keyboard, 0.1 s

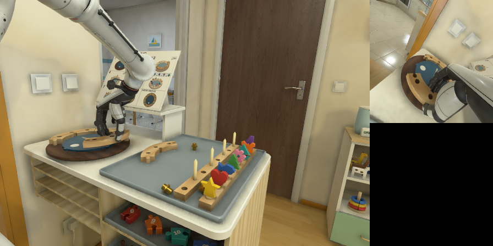R -271 252 782, 1 100 0, -86 1 52, 43, tips 21 35 176, 33 100 178, 8 100 178, -15 60 80, -31 60 72. Base. Camera 326, 1 24 97, 100 -4 0

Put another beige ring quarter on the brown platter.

> a1 x15
